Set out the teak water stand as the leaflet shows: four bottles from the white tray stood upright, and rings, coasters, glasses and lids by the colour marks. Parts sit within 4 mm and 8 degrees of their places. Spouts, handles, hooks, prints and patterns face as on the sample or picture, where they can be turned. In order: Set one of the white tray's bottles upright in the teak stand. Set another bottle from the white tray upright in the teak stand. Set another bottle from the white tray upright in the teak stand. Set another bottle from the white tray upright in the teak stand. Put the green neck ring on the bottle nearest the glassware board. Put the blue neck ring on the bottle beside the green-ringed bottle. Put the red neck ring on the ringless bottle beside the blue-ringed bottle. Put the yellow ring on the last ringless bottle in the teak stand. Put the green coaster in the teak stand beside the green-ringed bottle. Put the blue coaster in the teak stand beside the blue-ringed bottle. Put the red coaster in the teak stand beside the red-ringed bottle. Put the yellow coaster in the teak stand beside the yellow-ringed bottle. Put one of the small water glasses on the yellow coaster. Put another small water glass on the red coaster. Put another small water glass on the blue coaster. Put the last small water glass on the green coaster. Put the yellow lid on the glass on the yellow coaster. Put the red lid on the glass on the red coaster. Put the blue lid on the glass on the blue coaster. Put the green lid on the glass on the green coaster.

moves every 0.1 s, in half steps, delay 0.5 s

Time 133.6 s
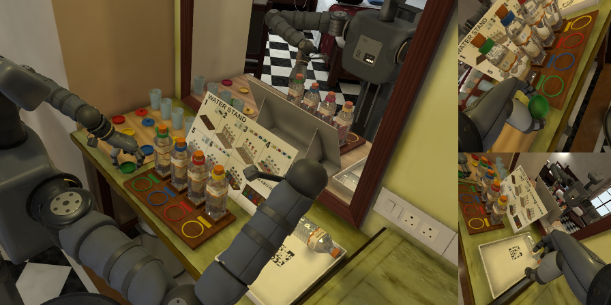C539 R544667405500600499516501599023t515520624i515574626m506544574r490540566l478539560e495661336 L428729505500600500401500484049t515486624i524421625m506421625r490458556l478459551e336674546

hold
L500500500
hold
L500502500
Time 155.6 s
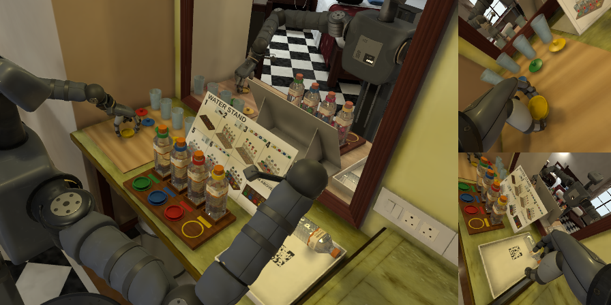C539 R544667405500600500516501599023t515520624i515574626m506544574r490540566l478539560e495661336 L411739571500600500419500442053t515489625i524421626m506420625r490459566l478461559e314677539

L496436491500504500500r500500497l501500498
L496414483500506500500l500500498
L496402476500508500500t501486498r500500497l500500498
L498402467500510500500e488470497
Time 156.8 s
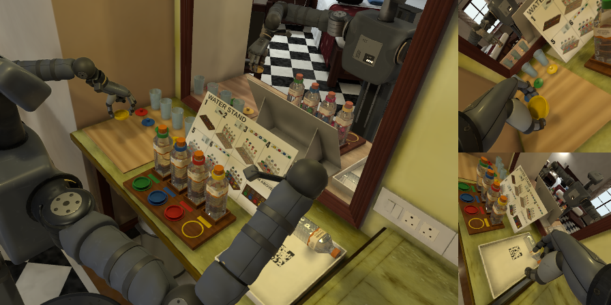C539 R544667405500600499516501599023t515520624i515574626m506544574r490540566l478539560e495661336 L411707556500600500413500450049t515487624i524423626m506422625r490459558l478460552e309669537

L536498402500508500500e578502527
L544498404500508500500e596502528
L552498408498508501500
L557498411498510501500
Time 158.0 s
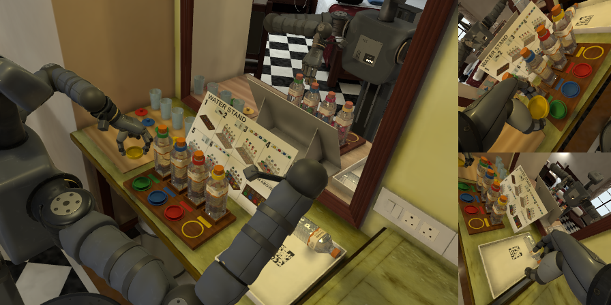C539 R544667405500600499516501599023t515520624i515574626m506544574r490540566l478539560e495661336 L438704495499600500406499467049t515487624i524423626m506422625r490458556l478458551e359671547

L572500425500508498500
L572502425500508498500
L571514427498510500500
L570528433499510498500e560502441
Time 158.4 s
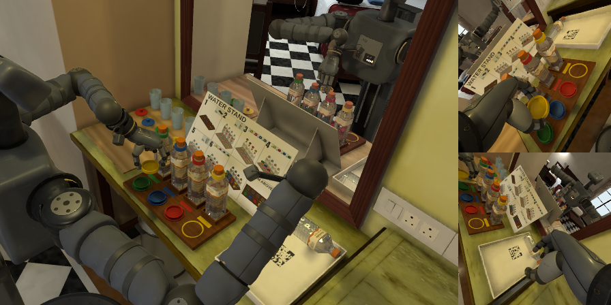C539 R544667405500600499516501599023t515520624i515574626m506544574r490540566l478539560e495661336 L454703478499600500404499472049t515487625i524422626m506422625r490457555l478458551e384669540

L563550443500510498500e544492453
L554570456500508498500e535508457
L542586471499506498500e520542470
L530596487498506500500e507564481
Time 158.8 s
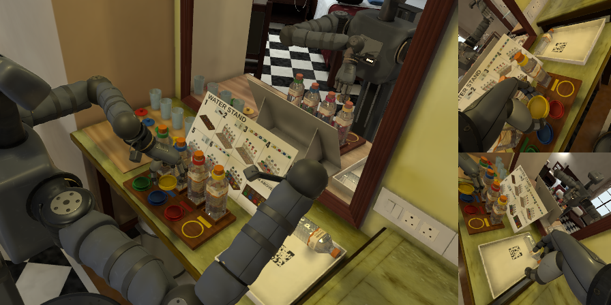C539 R544667405500600499516501599023t515520624i515574626m506544574r490540566l478539560e495660336 L469704462499600500402499478049t515487625i524422626m506422625r490457555l478458551e403668527

L519584497
L510566500e496550491
L504540499e496538493
L502520499
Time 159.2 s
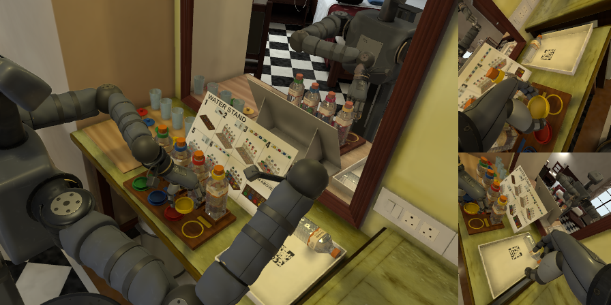C539 R544667405500600500516501599023t515520624i515574626m506544574r490540566l478539560e495661336 L483716450499600501401499485049t515487625i524422626m506422625r490457555l478458551e414669516

L500508500
hold
hold
hold
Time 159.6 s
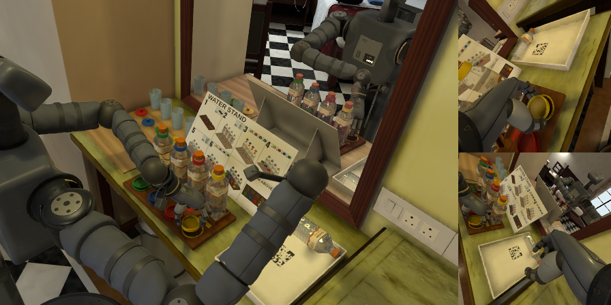C539 R544667405500600499516501599023t515520624i515574626m506544574r490540566l478539560e495661336 L487732449499600500401499487049t515487625i524422626m506422625r490457555l478458551e415680512

L503502503e498510500
L505508503t501490499i499507499m500503500e497518497
L503508503t500496500i500502500m500501500e497516497
L502506500t500501500i500499500m500499500
L500502500t500502500i500498500m500498500
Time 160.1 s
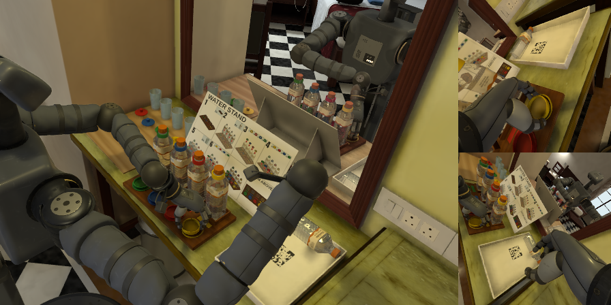C539 R544667405500600499516501599023t515520624i515574626m506544574r490540566l478539560e495661336 L487734449499600500401499487049t515487625i524422626m506422625r490457555l478458551e415683512

Lt500503500i500497500m500497500
Lt500504500i500496500m500496500
Lt500504500i500494500m500495500r500501504l501502503
Lt500502500m500496500l500501503
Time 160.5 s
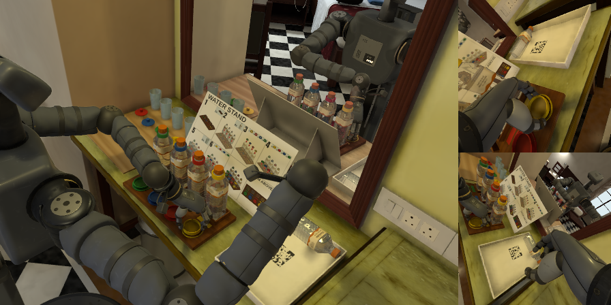C539 R544667405500600500516501599023t515520624i515574626m506544574r490540566l478539560e495661336 L488735449499600500401499487050t515487625i524422626m506422625r490457555l478458551e414686511

Lm500497500r500502507l501502506
L498498501r500501503l500501503
L495484503l501502504
L490466508r500500502l501501503
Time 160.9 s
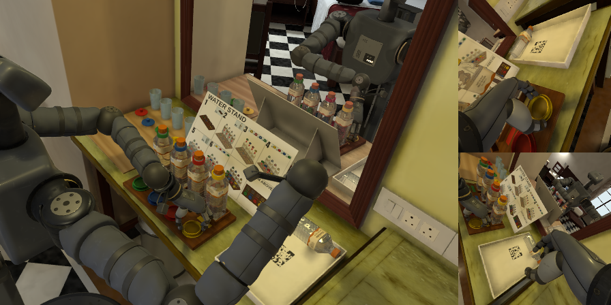C539 R544667405500600500516501599023t515520624i515574626m506544574r490540566l478539560e495661336 L488735449499600500401499487056t515490625i524419626m506419625r490457555l478458551e414686511

L470446523500498500500
L449432541500494500500
L439426549500494500500r500500502l500500501e464460555
L436426552500494500500r500500502e457456557
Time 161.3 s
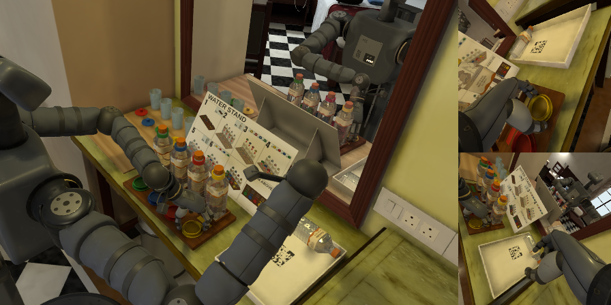C539 R544667405500600500516501599023t515520624i515574626m506544574r490540566l478539560e495661336 L488735449499600500401499487063t515493625i524414626m506415625r490459562l478460556e414686511

L432432558500494500500
L427442560501494502500r500500501
L424454568501494502500
L422464574500494502500
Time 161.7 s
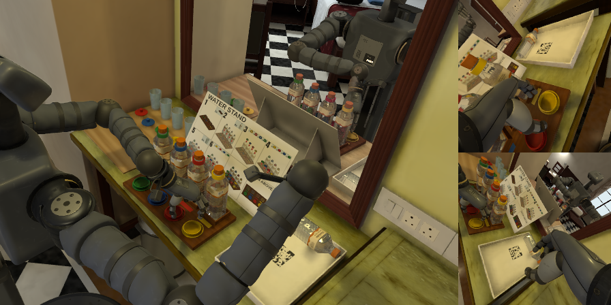C539 R544667405500600500516500599023t515520624i515574626m506544574r490540566l478539560e495661336 L482725454500600500401500485063t515493625i524414626m506414625r490459564l479461559e411682517

L421478577500494502500
L419490577500494502500e394492552
L421496579500494502500
L423498580
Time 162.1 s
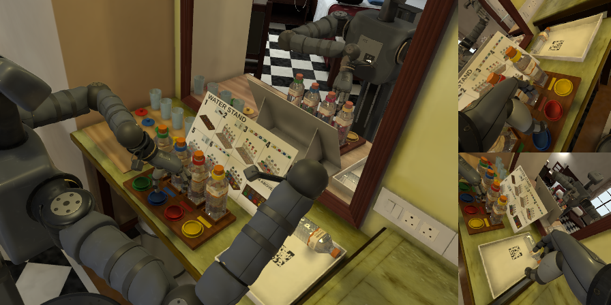C539 R544667405500600500516500599023t515520624i515574626m506544574r490540566l478539560e495661336 L467710466500600500402500480063t515493625i524414626m506414625r490459565l479461559e400674529

L423500580500496500500
L424500582500494500500
L437500590501492502500
L454500596501492502500
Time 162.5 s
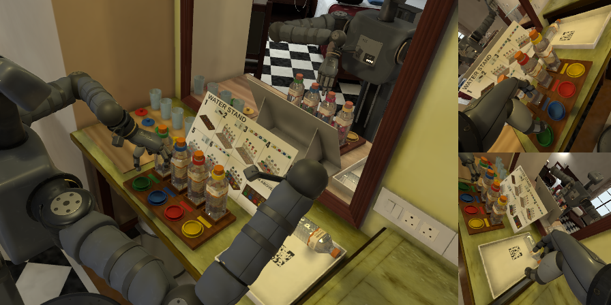C539 R544667405500600500516501599023t515520624i515574626m506544574r490540566l478539560e495661336 L450705482500600500403500476063t515493625i524414626m506414625r490459566l479461559e380672541

L485500603500492500500e416490492
L514500604500494500500
L542500599500494500500
L562500591500494500500
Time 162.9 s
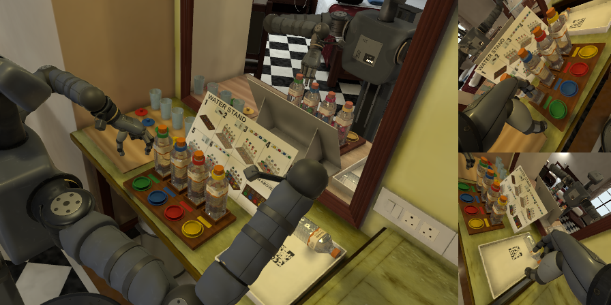C539 R544667405500600500516500599023t515520624i515574626m506544574r490540566l478539560e495661336 L434705500500600500404500472063t515493625i524414626m506414625r490459566l479461559e351672547

L572502586500494500500
L575502582502494500500
L575506580502494500500e567498504
L577510581502494499500
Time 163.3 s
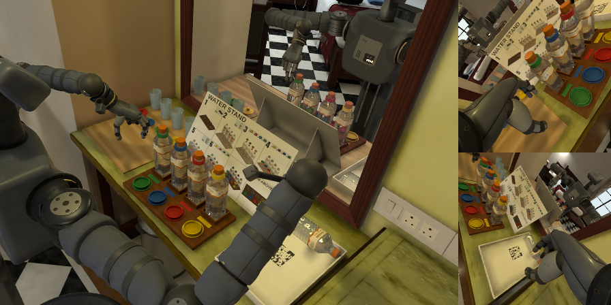C539 R544667405500600500516500599023t515520624i515574626m506544574r490540566l478539560e495661336 L429705521500600500406500467063t515493625i524414626m506414625r490459566l479461559e333671546

L577516581502494499500
L576522578500494498500
L574528576500494498500
L573532573
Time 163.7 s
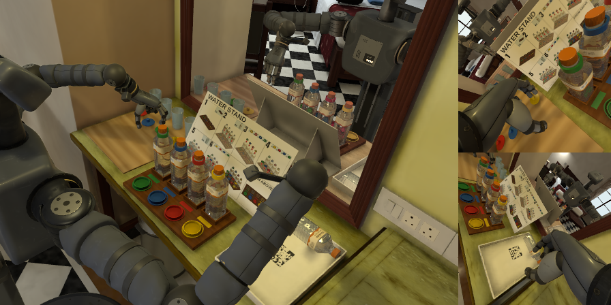C539 R544667405500600499516501599023t515520624i515574626m506544574r490540566l478539560e495661336 L443705540499600500407499463063t515493625i524414626m506414625r490459566l479461559e343673547

L563532563502498499500
L550528549
L532518530502498500500
L518508513
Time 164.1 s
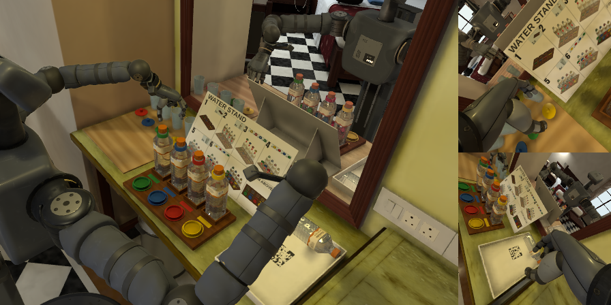C539 R544667405500600499516501599023t515520624i515574626m506544574r490540566l478539560e495661336 L459708558499600499409499459063t515493625i524414626m506414625r490459566l479461559e358673547

L508502502
L502500500
hold
hold
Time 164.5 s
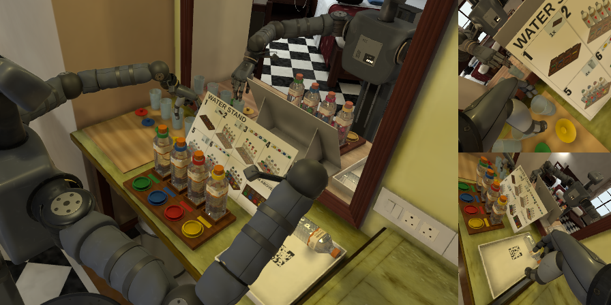C539 R544667405500600499516501599023t515520624i515574626m506544574r490540566l478539560e495661336 L472715572500600500410499457063t515493625i524414626m506414625r490459566l479461559e373676543

L500516500e494498501
L500530500e496508499
L498532500e496512499
L500530500t500497500i500503500m500504501e499514498
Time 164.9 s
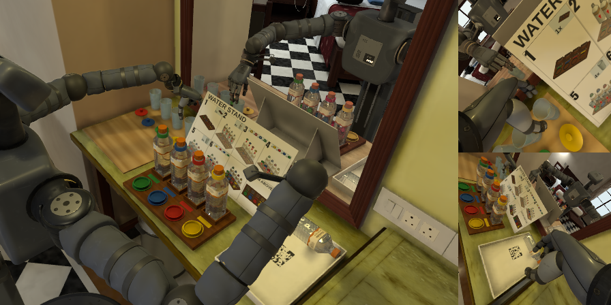C539 R544667405500600500516501599023t515520624i515574626m506544574r490540566l478539560e495661336 L474716574499600500410499457063t515493625i524414626m506414625r490459566l479461559e376676542

L500520500t500489500i500510500m500510501
L500508500t500496500i500502500m500502500
L500502500i500502500m500502500
Lt500501500i500501500m500502500
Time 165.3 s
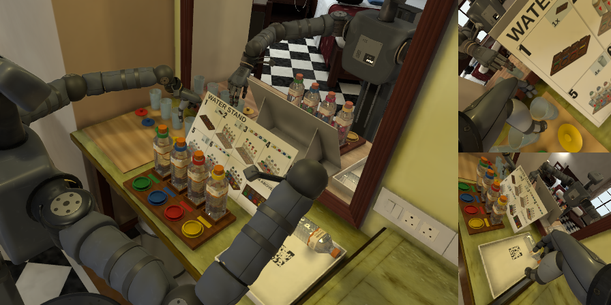C539 R544667405500600500516501599023t515520624i515574626m506544574r490540566l478539560e495661336 L474720574499600500410499457063t515493625i524414626m506414625r490459566l479461559e376676542

Lt500493499i500506499m500507499r500500499l500499499
Lt500498500i500503500m500503500r500500501l500499500
Lt500496500i500503500
L498496500t500495499i500503500m500503499r499500500
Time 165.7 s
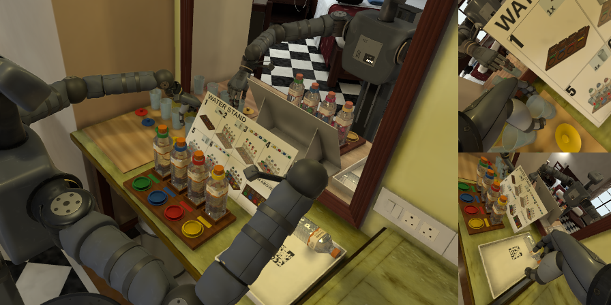C539 R544667405500600499516501599023t515520624i515574626m506544574r490540566l478539560e495661336 L474723574499600500410499457051t515486625i524420626m506420626r490459566l479461559e376678542

L495484497t501487498i499506499m500507498r500500497l500500498
L490468489500502498500t501483497i499508499m500509498
L476446471500504498500m500509498r500500497l501500497
L458436453500504500500t501483497i499510499m500510498r500500497l501499498
L441446438500506500500r500500497l501499498
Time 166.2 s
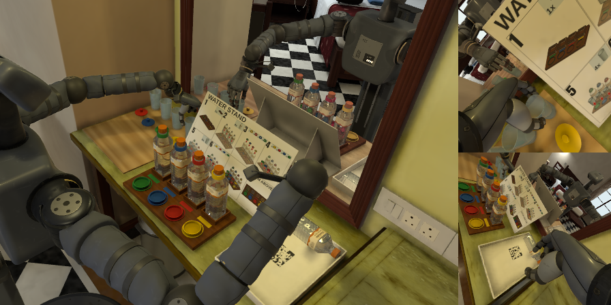C539 R544667405500600499516501599023t515520624i515574626m506544574r490540566l478539560e495661336 L474724574499600500410499457048t515485625i524423626m506423626r490460566l479460559e376678542

L432466426500506502500t501482497r500500497l500500498
L427482420498506501500r500500497l500500498e421492511
L425490420498506501500
L425494418498506501500r500499497l500499498
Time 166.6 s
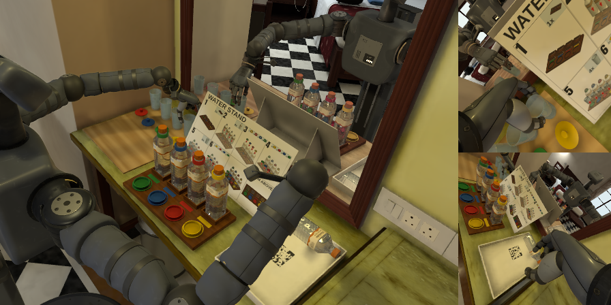C539 R544667405500600499516501599023t515520624i515574626m506544574r490540566l478539560e495661336 L472718571500600500409500458044t515483624i524424625m506424625r490460563l479460557e372676543

L427494418498506500500
L427494418500506500500
L427494418500506502500r499499499l500499498
L428496416498506501500e446492493
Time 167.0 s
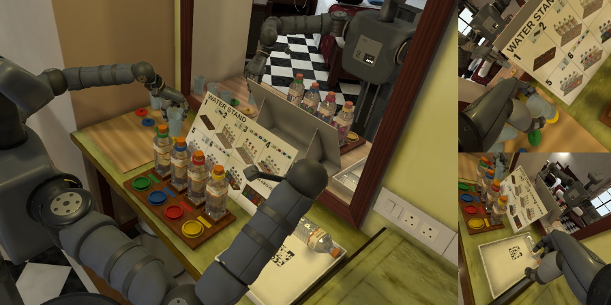C539 R544667405500600499516501599023t515520624i515574626m506544574r490540566l478539560e495661336 L458710557500600501408500462044t515484624i524424626m506425625r490460560l479460554e356674547

L433496413498508501500e454488493
L449496405498508501500r500499499e480492497
L469496400498508501500e514498501
L501496397500506502500e557502510
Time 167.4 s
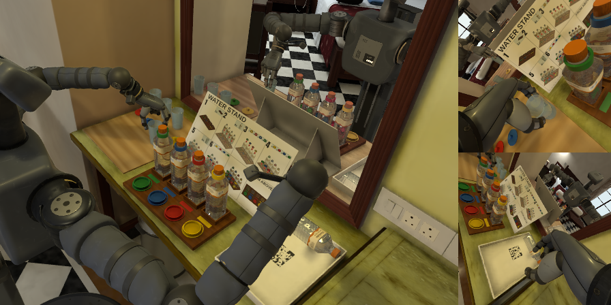C539 R544667405500600499516501599023t515520624i515574626m506544574r490540566l478539560e495661336 L443708539500600501406501466044t515484624i524424626m506425625r490459557l478459552e341674547

L529494400500506502500e600504510
L552494406500508502500e622504507
L566496415e630504497
L573496419498506500500e629500484
